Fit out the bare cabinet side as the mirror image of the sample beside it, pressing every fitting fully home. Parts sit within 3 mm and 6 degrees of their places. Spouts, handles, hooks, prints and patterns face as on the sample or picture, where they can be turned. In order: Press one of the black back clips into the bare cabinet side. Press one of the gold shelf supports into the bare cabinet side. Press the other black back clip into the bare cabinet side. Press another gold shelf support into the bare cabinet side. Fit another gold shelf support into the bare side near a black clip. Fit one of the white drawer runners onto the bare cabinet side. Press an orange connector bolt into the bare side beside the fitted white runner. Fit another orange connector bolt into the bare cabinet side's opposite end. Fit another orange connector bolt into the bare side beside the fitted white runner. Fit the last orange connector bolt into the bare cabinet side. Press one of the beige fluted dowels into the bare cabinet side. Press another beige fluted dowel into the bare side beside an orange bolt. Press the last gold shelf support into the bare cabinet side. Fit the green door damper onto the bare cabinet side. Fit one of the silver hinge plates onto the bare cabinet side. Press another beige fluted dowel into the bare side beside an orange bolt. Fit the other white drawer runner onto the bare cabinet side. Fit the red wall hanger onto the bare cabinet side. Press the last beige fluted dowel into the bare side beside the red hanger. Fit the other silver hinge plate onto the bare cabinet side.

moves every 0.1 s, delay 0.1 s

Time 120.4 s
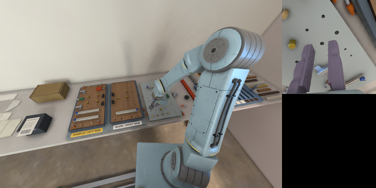C549 R528651350480598501403480512020e565533309 E502549

R544501504507471503500
R545502505508471503500
R546502505508470503500
R548503504509469503500
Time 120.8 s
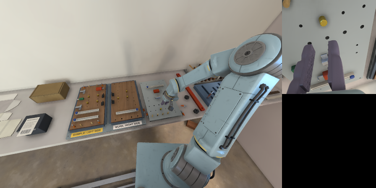C549 R547651352474597502409476467020e589538306 E502549

R548504504510470504500
R548504505510470504500
R549505505510470503500
R548507504511470503500
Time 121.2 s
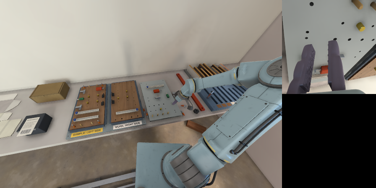C549 R568652354467594503435480427020e611549298 E502549

R548509504512469503500
R544510504512471503500e542537481
R538511504511474503500e535536484
R530512503508481502500e524529490
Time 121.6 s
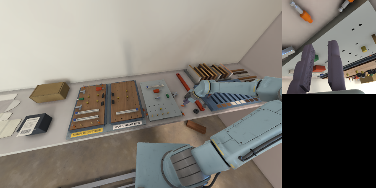C549 R588657356461592504474493404020e630564289 E502549

R520511502505489501500
R510507501502495500500
R504503500
hold
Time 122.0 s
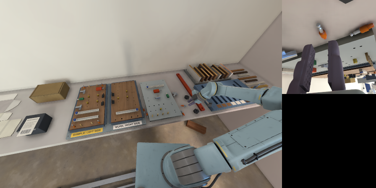C549 R595660357459591504489499401020e634569288 E502549

R500500500
hold
R497504502501500501492
R493510505
R491516507500501501500
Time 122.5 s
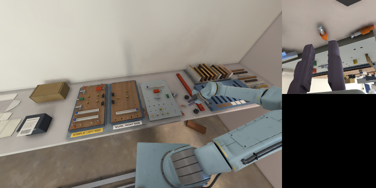C549 R595661357458591504489500401013e634571289 E502549

R492518505500501501500
R495517503
R498512503
R499507503
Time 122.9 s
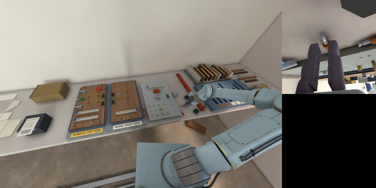C549 R592669359457590505488499401012e635575294 E502549

hold
hold
R500500500500500500487
hold
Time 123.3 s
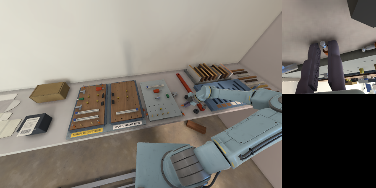C549 R592670360457590505488499401012e635576294 E502549

hold
hold
hold
hold
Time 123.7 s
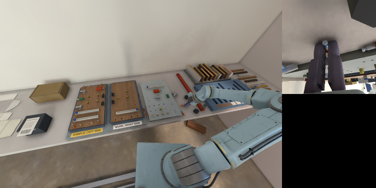C549 R592670360457590505488499401004e635576294 E502549

hold
hold
R499493499
R497485499497501500500
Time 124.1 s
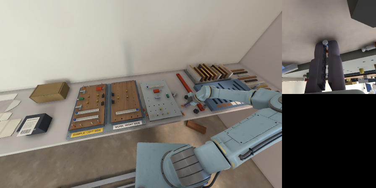C549 R592670360457590505488499401004e635575294 E502549

R489478496490505498500
R478475494483509495500
R464476491478512492500
R454480488476513491500
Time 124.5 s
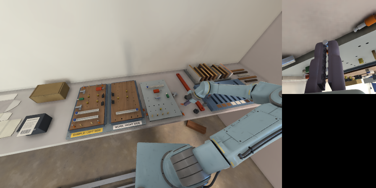C549 R585660358462592492478483404004e623563301 E502549

R449485487476513489500e456477535
R448489486476514487500
R448492486477514486500
R447493486477513485500
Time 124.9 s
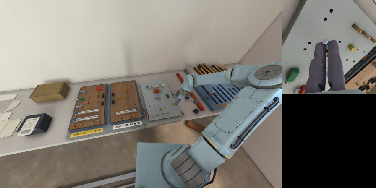C549 R560653351475589462450455426004e603554316 E502549

R447494487478512483500
R447495487479512481500e452505535
R447496487480511480500
R447497487481511479500
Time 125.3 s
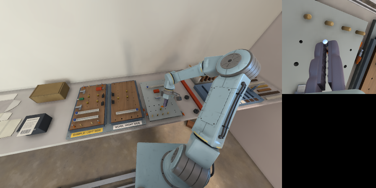C549 R537651345491578438426453452004e581555331 E502549

R447498487482510478500
R446499486483508477500
R446500487484507476500
R447501488485506476500e446526523
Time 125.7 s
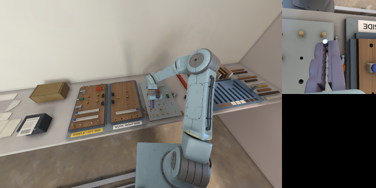C549 R514650339506560420407474473004e557563343 E502549

R453503489487505477500e451529519
R461505491489504479500
R475505494493502487500
R489504498
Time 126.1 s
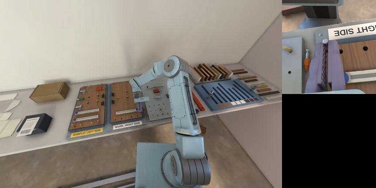C549 R498652335517544412402498480004e539573349 E502549

R498502499499500500500
hold
R500501500500500500500
hold
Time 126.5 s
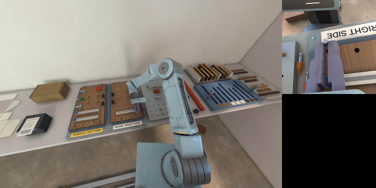C549 R496653335517542411402499480004e538574349 E502549

hold
R501504499
R502507499500500499500
R502507499
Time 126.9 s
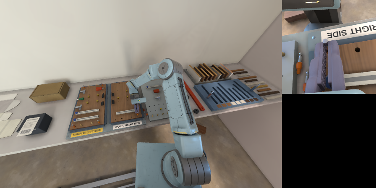C549 R497654334518542411402500480004e538575350 E502549

R501505500
R500503500
R500503500
R500504500
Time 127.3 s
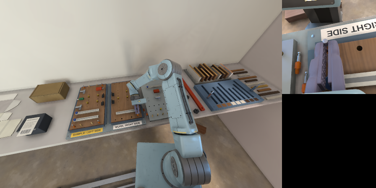C549 R497656334518542411402500481004e537576350 E502549

R500505500
R501508500501500500500
R501510501
R501510501
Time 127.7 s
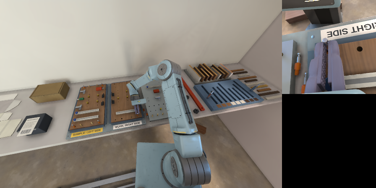C549 R496656334518540410402501481004e537577351 E502549

hold
hold
R501503501
R500498501
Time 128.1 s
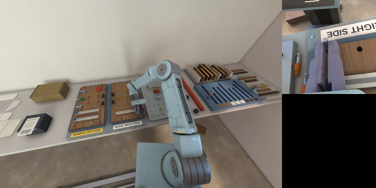C549 R497656334518541411402500481004e537577350 E502549

R500495501
R500493501
R500495500
R500498500499500500500
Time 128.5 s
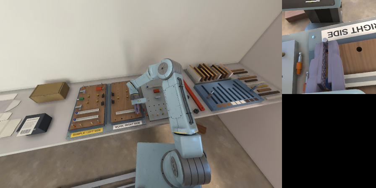C549 R497654334518542411402500481004e537575349 E502549

hold
hold
R500502501495500500500
R499503502491500499500
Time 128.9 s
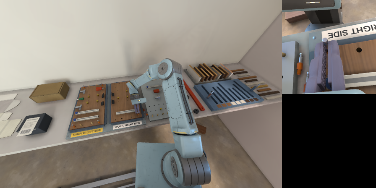C549 R497654335518539410402500481004e537576350 E502549

R500503501493500499500
R500502500
R500503500
R500504500
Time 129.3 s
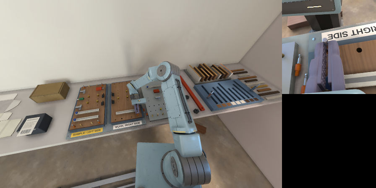C549 R496655335518533407402499481004e537580352 E502549

R500503499
R500503500
R500504500
R500506500
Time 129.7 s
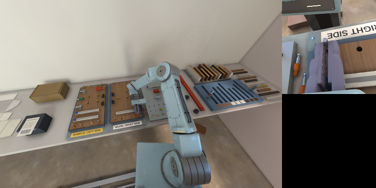C549 R496656335518533407402499481004e537581352 E502549

R501508500
R501510500502500500500
R501511500
R501511501503499501500
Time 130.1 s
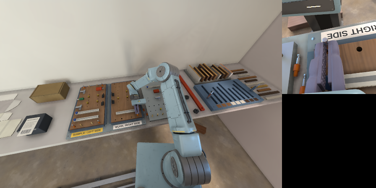C549 R496656335518532407402500481004e536582353 E502549

hold
hold
R501504500502500501500
R501499500
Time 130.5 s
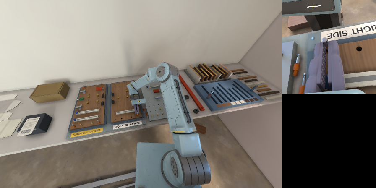C549 R496656335518532407402499481005e537582352 E502549

R501496500
R500494499
R500496500
hold
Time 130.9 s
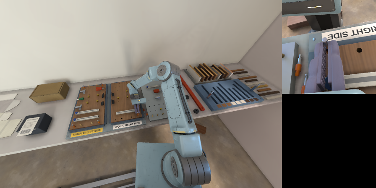C549 R497654335518534408402499481005e537579351 E502549

hold
hold
R499502500499500499500
R499503500498500499500
R499504500
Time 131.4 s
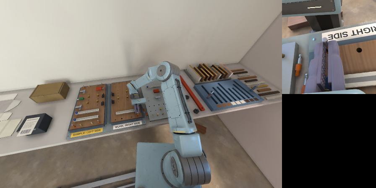C549 R496655335518532407402500481005e537581352 E502549

R500503500
R500503500
R500503500
R500504501
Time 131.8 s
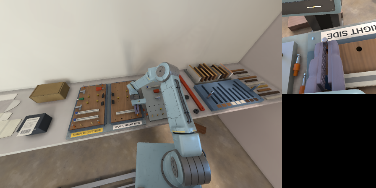C549 R496656335518532407402500481005e536582352 E502549

R500505501
R501506501501500500500
R501506500
R501506500
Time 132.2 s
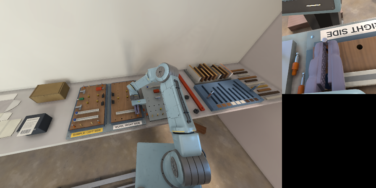C549 R496658335518532407402500481005e536583353 E502549

hold
R501503500502499501500
hold
R500503500501500500500
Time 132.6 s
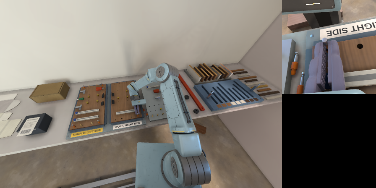C549 R497658335518533407402499480005e536583353 E502549

hold
R500501500
R500500500500500500510
R500500500500500500506
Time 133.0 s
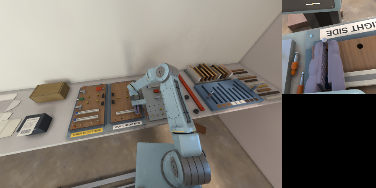C549 R497658335518532407402500481005e536583353 E502549

hold
hold
R500500500502500501500
R500498499514500503500e504478491
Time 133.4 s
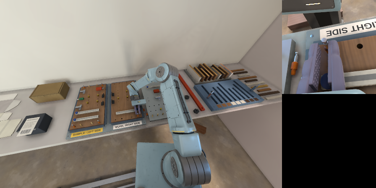C549 R496658335518533408402499481012e536582352 E502549

R499496499526500505500
R499495499531500506500
R500496500532500506500
R500496500532500506500
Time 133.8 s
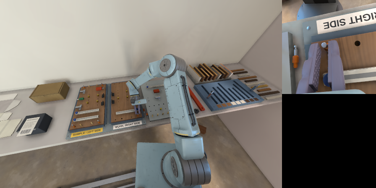C549 R496657334514570430402500480012e538562341 E502549

R500496500532500506500
R500496501532500506500
R500495500533500506500
R500496500532499506500
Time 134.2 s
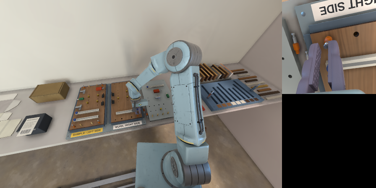C549 R496655334506595471402500481012e538542323 E502549

R500496501530499506488
R502497501519500504500
R504499501
R504503502
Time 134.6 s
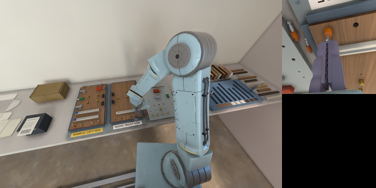C549 R498654334501600499402500480000e534534310 E502549

R502505500
R500509499
R500511500
R501513500499500499500
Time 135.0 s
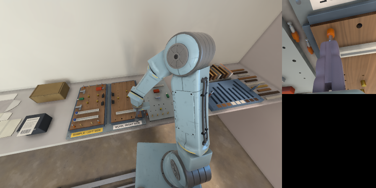C549 R498655335500600500402500480000e533534311 E502549

R501516500
hold
R502516500
hold
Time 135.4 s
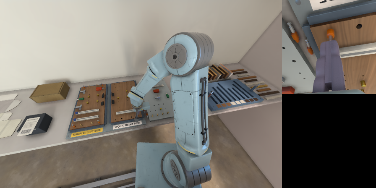C549 R498656335501600500402500480000e533534311 E502549

hold
R501512501
R501509501
R501508501e499505508
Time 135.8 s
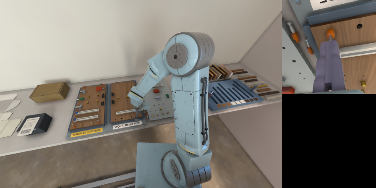C549 R498655335501600499402501480000e533534311 E502549

R501508501500500500500
hold
hold
R501502500
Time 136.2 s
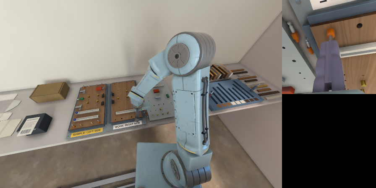C549 R498655335500600499402500480000e534534312 E502549

R502496500500501500507
R512491502500507500500
R525487505500514500540
R540490508500521500540
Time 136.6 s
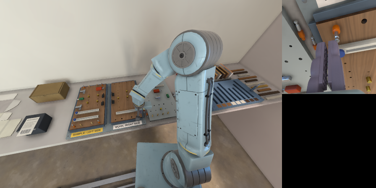C549 R506651336500600500400500495015e538532308 E502549

R552494510500526500540
R558497511500528500536
R558499511500528500500
R558501511500528500500
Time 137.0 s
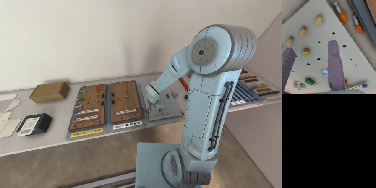C549 R527650340500600499405500531057e549529303 E502549

R558502510500528499500
R558504510500528499500
R558505511500528500500e527504506
R558508511500528500500e528507509
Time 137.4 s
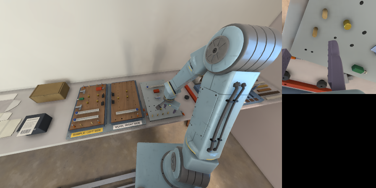C549 R553652345500600499426501568057e560529304 E502549

R558510511500527500500
R552513509500525499500
R545515508500522499500
R530514506500515500500
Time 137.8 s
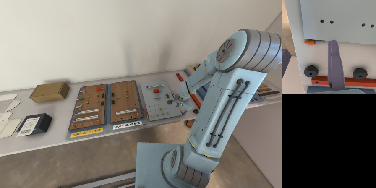C549 R575657349500600499457501590057e570534310 E502549

R516511503500508500500
R507506501
hold
R500500500
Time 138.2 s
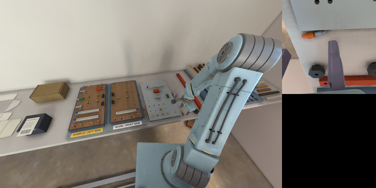C549 R580660350500600499464501593057e573536312 E502549

hold
R500501500500500500492
R502507500500499500500
R504515499500497500500
R504520499500497500500
